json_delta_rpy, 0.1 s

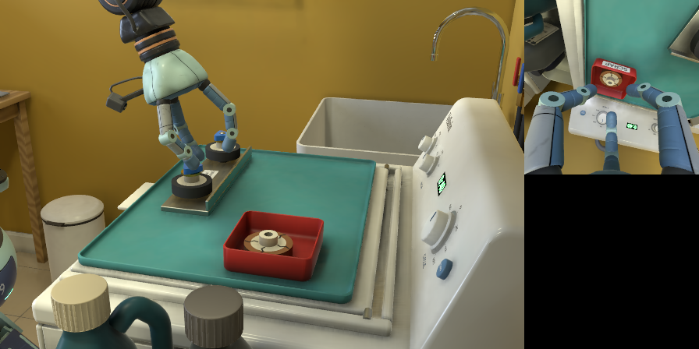R 512 -75 1097, 42 -6 -91, 26 96 6, 50, tips 0 -33 146, 28 16 146, -28 16 146. Base. Camera 769 -815 1379, -21 90 -38, 97 23 1

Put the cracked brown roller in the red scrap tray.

{"done": true}
